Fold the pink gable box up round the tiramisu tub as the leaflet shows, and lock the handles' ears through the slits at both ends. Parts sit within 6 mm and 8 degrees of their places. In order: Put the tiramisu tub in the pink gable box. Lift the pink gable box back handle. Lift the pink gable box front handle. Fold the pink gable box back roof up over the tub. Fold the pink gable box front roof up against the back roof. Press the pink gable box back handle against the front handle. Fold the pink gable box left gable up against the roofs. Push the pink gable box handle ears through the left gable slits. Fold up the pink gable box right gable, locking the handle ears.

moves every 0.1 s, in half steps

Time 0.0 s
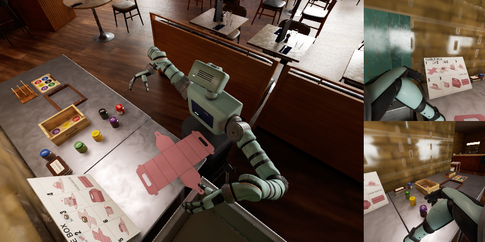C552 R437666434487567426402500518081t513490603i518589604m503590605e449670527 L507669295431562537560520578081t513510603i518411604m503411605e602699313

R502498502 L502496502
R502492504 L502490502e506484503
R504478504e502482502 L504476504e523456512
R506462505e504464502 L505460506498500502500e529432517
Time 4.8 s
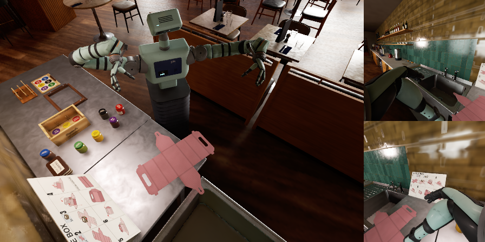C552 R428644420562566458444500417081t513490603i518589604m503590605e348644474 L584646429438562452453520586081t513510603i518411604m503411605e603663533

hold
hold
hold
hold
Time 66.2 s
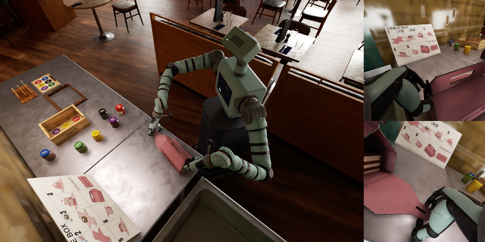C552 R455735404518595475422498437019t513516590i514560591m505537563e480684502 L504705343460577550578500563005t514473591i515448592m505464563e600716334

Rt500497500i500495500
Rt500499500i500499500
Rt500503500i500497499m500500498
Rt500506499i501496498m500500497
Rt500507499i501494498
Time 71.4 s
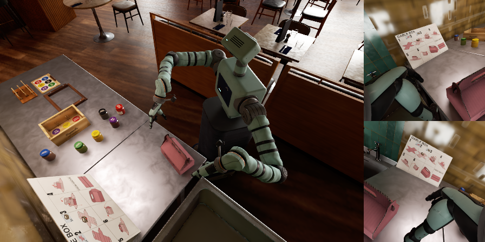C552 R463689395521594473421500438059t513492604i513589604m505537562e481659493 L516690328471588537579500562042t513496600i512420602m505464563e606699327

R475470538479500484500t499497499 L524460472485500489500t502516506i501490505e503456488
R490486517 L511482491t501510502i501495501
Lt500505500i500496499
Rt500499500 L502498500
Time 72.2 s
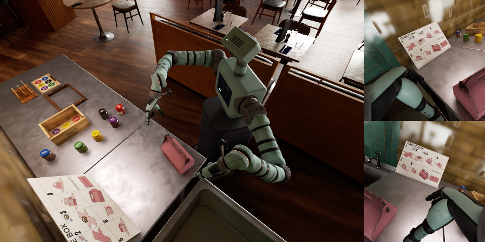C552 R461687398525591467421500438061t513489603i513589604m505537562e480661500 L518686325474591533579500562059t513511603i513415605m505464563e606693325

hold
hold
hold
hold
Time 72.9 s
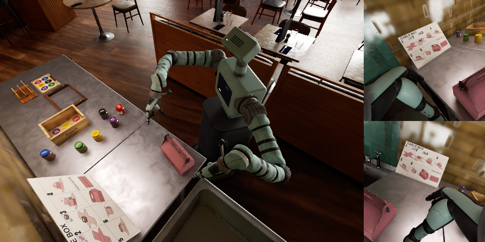C552 R461687398525591467421500438061t513489603i513589604m505537562e480661500 L518687325474591533579500562059t513511603i513415605m505464563e606693325

hold
hold
hold
hold
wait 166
done
